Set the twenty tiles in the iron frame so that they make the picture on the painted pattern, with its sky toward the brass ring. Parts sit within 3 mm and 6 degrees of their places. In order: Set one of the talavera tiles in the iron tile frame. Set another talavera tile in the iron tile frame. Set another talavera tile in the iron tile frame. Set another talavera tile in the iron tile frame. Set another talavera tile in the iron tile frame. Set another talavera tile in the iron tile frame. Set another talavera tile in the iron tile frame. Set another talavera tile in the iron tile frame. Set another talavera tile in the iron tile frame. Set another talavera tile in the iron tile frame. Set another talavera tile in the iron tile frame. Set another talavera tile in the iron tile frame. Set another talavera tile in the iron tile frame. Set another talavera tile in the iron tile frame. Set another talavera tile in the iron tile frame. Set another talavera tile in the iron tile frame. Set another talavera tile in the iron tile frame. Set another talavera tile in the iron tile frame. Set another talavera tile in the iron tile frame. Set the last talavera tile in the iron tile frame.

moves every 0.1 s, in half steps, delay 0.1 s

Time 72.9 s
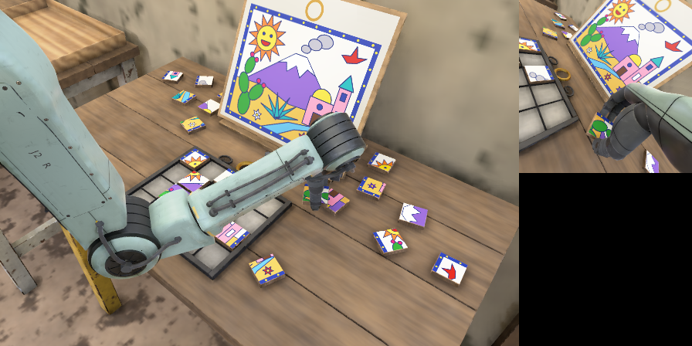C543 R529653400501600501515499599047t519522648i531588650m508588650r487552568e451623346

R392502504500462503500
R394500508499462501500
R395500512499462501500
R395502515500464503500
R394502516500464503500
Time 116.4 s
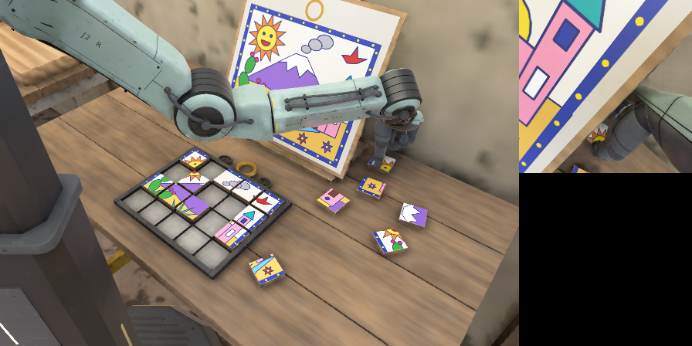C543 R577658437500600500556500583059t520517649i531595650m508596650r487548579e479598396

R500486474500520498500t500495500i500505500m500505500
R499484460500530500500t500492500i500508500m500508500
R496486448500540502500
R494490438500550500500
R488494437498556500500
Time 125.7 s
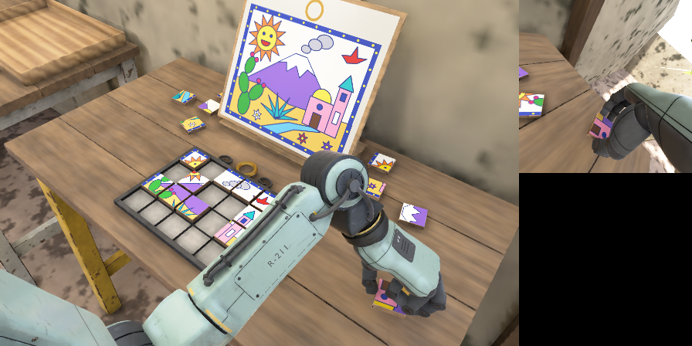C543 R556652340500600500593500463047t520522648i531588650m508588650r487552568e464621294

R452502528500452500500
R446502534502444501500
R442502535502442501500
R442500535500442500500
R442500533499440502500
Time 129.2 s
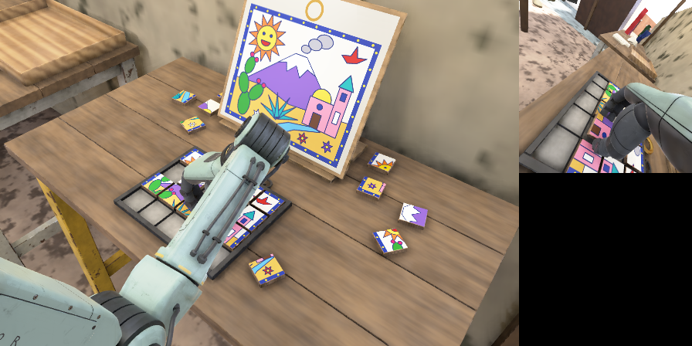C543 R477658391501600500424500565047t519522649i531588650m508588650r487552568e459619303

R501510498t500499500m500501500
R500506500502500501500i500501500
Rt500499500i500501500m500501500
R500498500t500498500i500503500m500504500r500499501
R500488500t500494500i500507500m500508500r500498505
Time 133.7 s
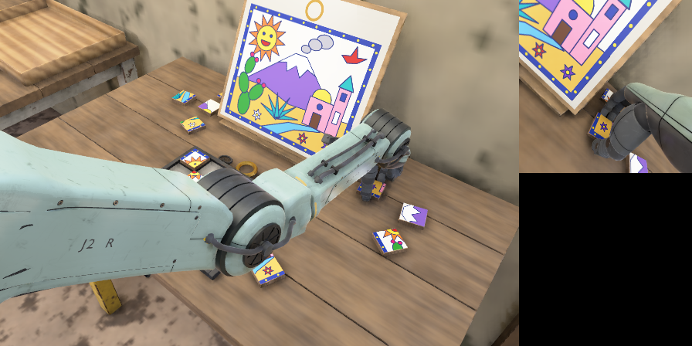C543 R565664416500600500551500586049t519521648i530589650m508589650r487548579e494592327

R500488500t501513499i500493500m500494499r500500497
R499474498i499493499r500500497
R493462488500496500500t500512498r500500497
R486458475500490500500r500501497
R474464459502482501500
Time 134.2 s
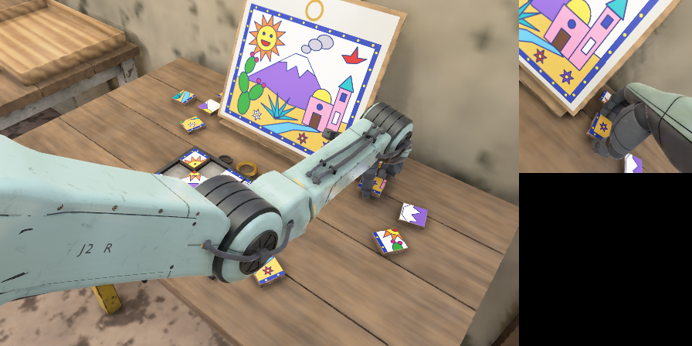C543 R565660415500600500550500587047t519522649i531588650m509589650r487549573e493595326

R463476441499474502500i500494499r500501497
R449488427499468502500
R438496419499462502500t501513498r500501497
R429502417498458501500
R423500421498456501500
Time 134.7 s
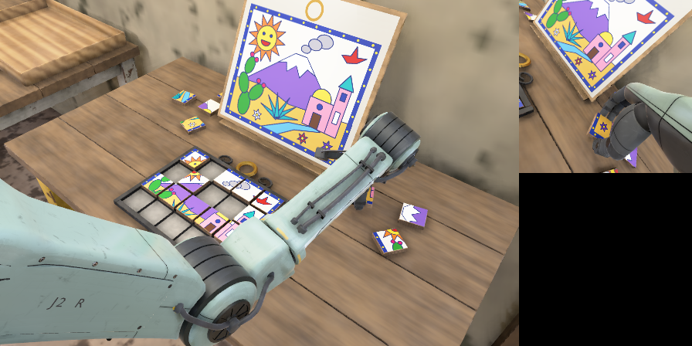C543 R553654398501600501526499597047t519522648i531588650m509589650r487550569e485608312

R417502428499454502500
R413502433499454504500
R409502440497454503500
R405500447498456501500m499494498r500501500
R401500454498456501500
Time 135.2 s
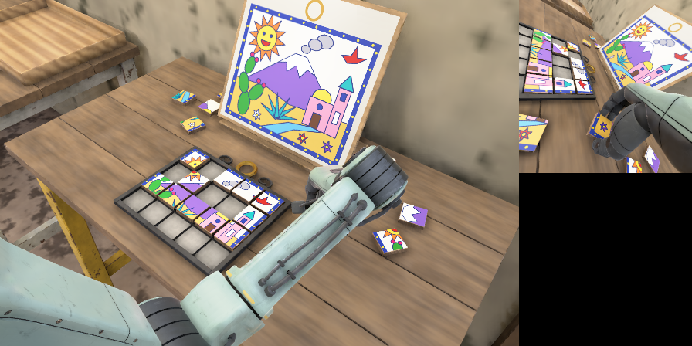C543 R530654379501600501484499599047t519522648i531588650m509589650r487551567e473617299

R397502461497454503500
R394502469497454503500
R394500477499456504500
R392500485499458504500
R393502489499460502500
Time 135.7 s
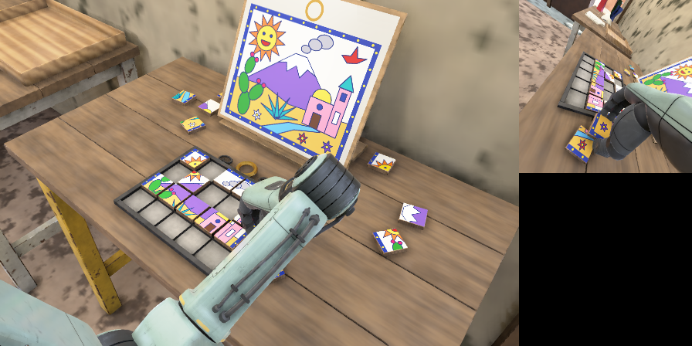C543 R502654369501600501445500584047t519522648i531588650m508589650r487551567e461622292

R409506496499466502500
R432510503499476502500
R458512509499486502500
R478514510499492502500
R491514508
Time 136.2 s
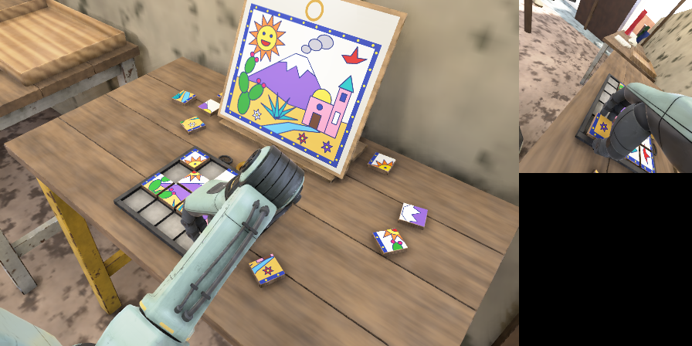C543 R480656369501600501425500566047t519522648i531588650m508589650r487551567e454623289

R496512507499500502500
hold
hold
hold
R499508502t501506499i500497499m500497499
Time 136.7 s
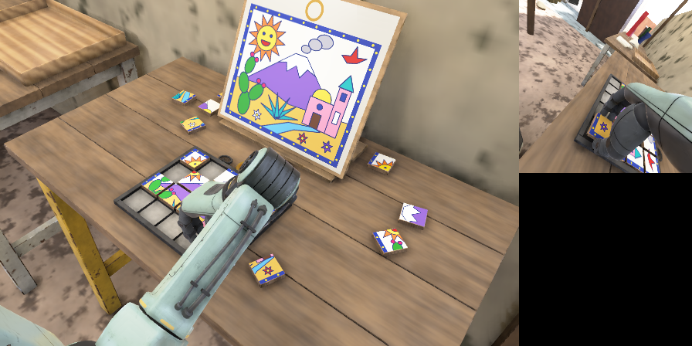C543 R479658370500600500424500565047t519522648i531588650m508589650r487551567e454623290

R499514502t500501500i500499500m500499500
R499514502t500499500i500501500m500501500
R499508502
Rt500499500i500501500m500501500
Ri500501500m500501500
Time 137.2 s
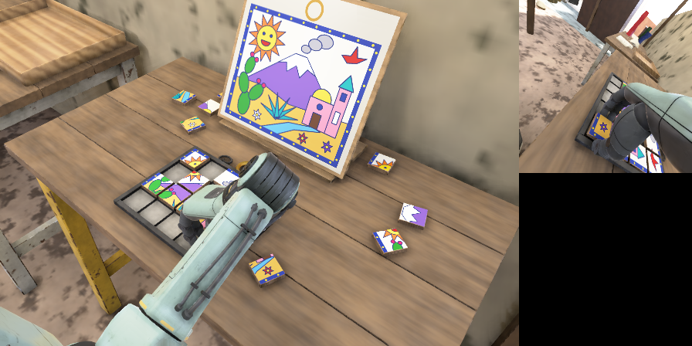C543 R479661371500600500424500565051t519520648i531590650m508590650r487551567e453623289

R501488498500502500500t500495500i500505500m500505500r500500501
R503476497t500493500i500509500m500509500r500498506
R512474495500504500500t500491500i500511500m500511500r500499506
R522478490500510500500t500493500i500509500m500508500r500499507
R541482483500518500500r500499506
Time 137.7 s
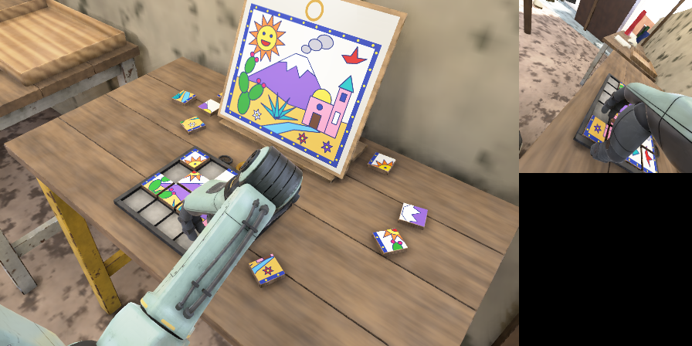C543 R481656370500600500426500568070t519512649i531600650m508601650r487550573e454623290

R557486475500524500500m500502500r500498505
R574492468500532500500t501499500r500499503
R582500463498536499500
R574506469498530499500
R556510479498522499500
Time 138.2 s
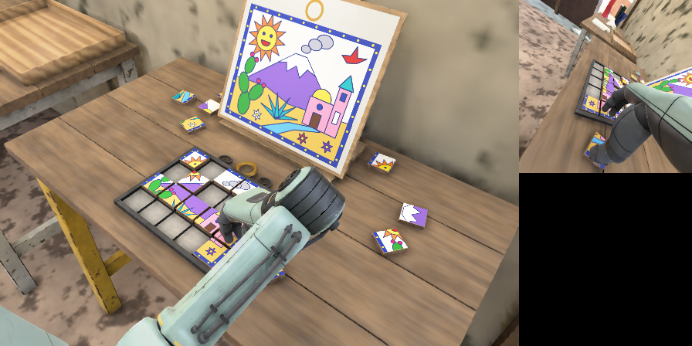C543 R499654362499600500447499585076t520509649i531604650m508604650r487548579e456623287

R534512491499514498500
R516514503501508498500
R506514508
R502512507
hold
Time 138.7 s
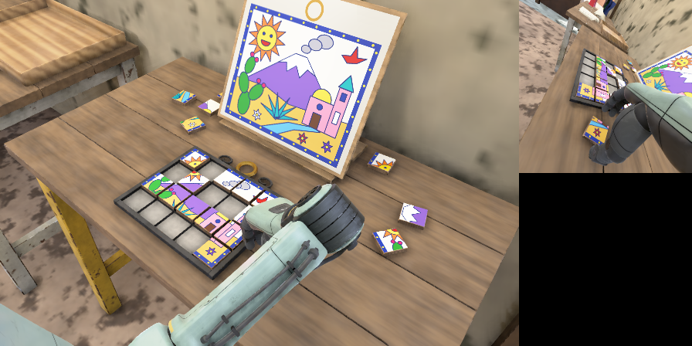C543 R506658361499600501456499590076t520509649i531604650m508604650r487548579e458623286

hold
hold
R500516500t500504500i500496500m500496500
R502530501498498499500t500508500i500492500m500493500
R502532501t500510500i500490500m500490500
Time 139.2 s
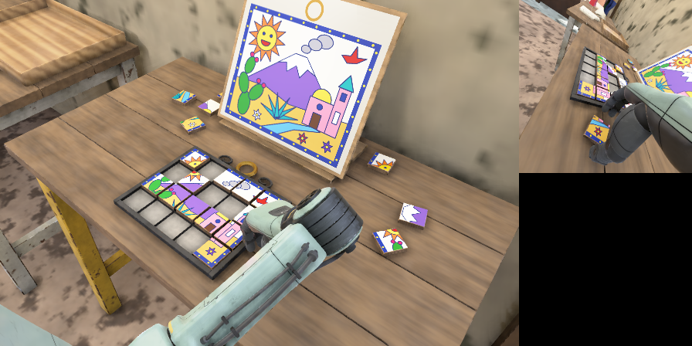C543 R506660361500600500455500590071t520511649i531601650m508601650r487548579e457623286

R500524500t500511500i500490500m500490500
R500514500t500510500i500490500m500490500
Rt500509500i500495500m500495500
Rt500499500i499500500m500495500
Rt500502499i499498499m500498499
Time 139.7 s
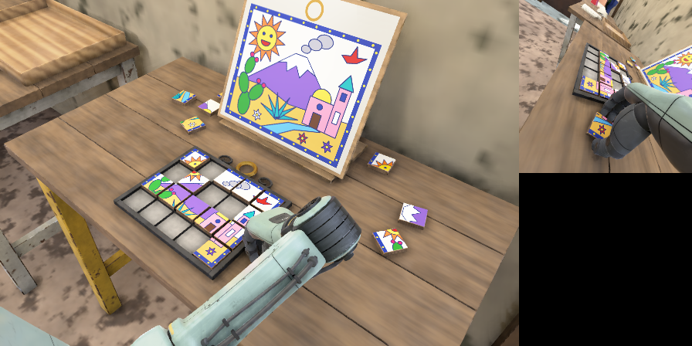C543 R506664361500600500455500589049t520521649i531589650m508590650r487548579e457623286

Rt500507499i499495500m500496499r500500497
Rt500513498i500494499m500495498r500500496
R499502498
R498490499t501513498i500493499m500493499r500500497
R498474501500502500500r500500497
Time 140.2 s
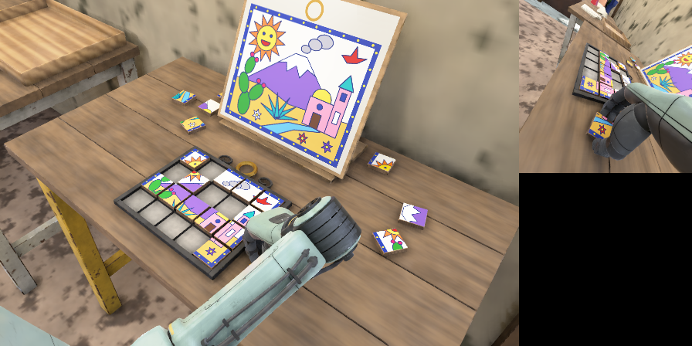C543 R506664361500600500455500589047t519522648i531588650m509589649r487548575e457623286

R493462504500508500500i499493499r500500497
R484458506500514500500r500501497
R472464511500524500500r500501497
R459476517500534500500
R447488524500542500500r500501497
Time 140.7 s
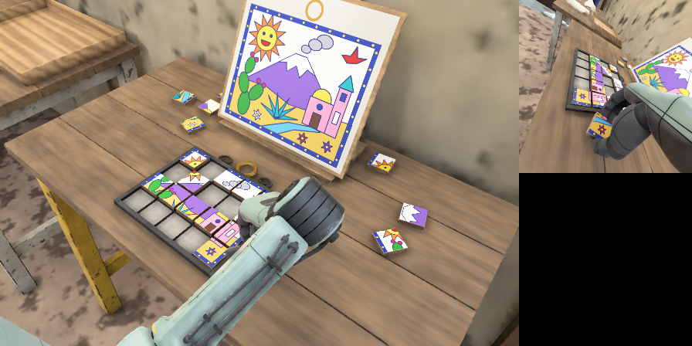C543 R501655364500600500469500595047t520522648i531588650m509588650r487549570e454624285

R438496528500550500500
R436500527500552500500
R438500526502552499500r500502499
R443500525502550499500
R445498524502546501500
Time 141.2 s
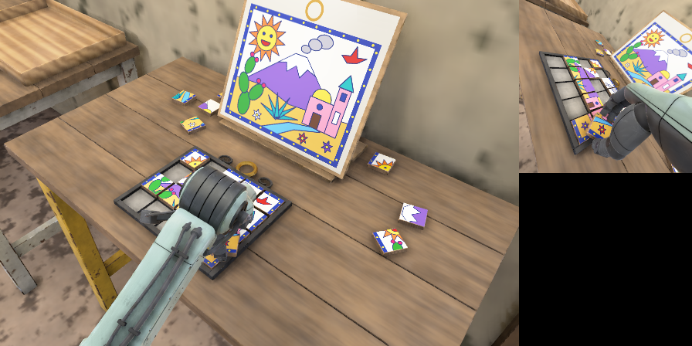C543 R485654371500600499516501599047t520522648i531588650m509588650r487552567e441625274

R447500524502544501500
R447502524500544500500
R449502525502542501500
R458504521502536501500
R470508516502530501500
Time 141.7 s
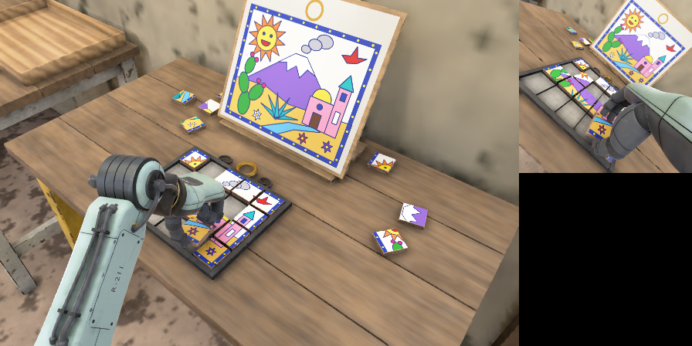C543 R471654377500600500555500584047t520522648i531588650m509588650r487552567e440625270

R486512511502518501500
R498514506500508500500
R505512504
R506510502
R504506501
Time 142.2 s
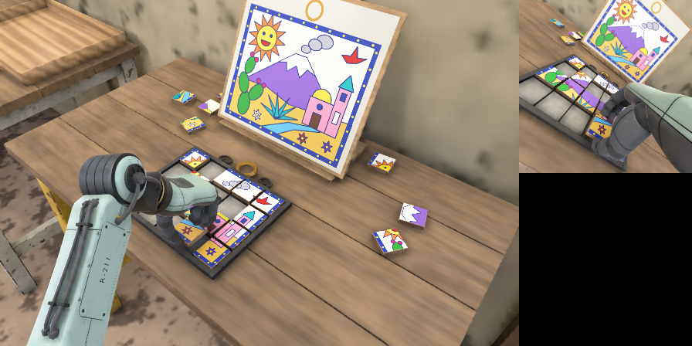C543 R469657380500600500565500576047t520522648i531588650m509588650r487552567e441625272

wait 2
Rt501512498i500494499m499494498
R500504500t500506499i500497499m500497499
R500510500t500499500i499500500m501500500
R500510500i500501500m500501500
Ri500501500m500501500
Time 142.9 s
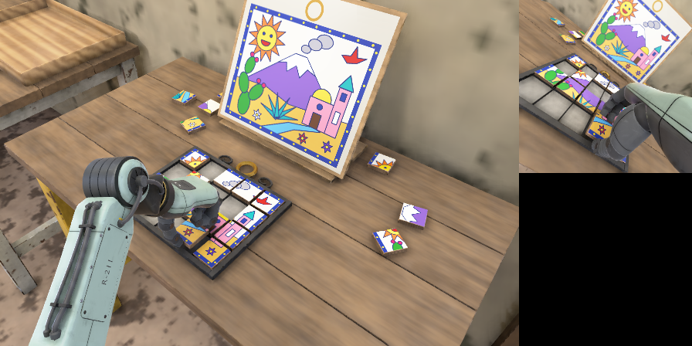C543 R469659380500600500565500576049t520521648i531588650m509588650r487552567e441625272

R500502500t500499500i500501500m500501500
R500498500i500502500m500502500
R501490498t500495500i500506500m500506500r500499502
R502480499500498500500t500492500i500509500m500509500r500497507
R513478500498496499500t500490500i500511500m500511500r500497508
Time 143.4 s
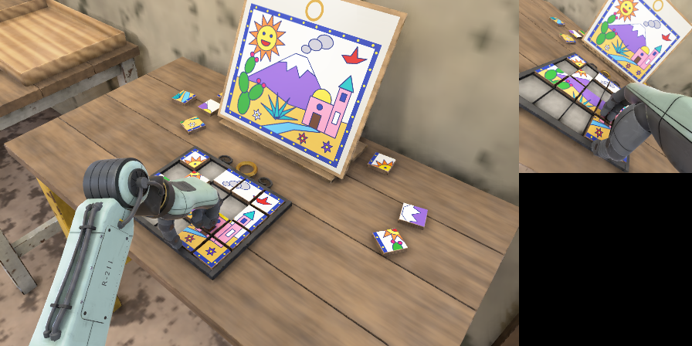C543 R469659380500600501565499576055t520518649i531592650m509592650r487552568e441625271

R525480499498494499500i500508500r500498508
R544484500500488500500r500499505
R563488498500482500500t500499500m499502500r500500503
R580492496500478500500r500500502
R589498495500476500500
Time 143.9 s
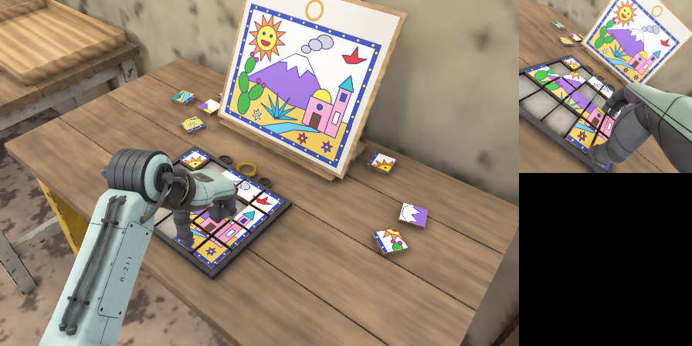C543 R478654379500600500557500582076t520508649i531603650m509603650r487548578e441625274

R595500497500474500500
R599500498500474500500
R601498496501472498500
R604500495501472498500
R602500494500474500500
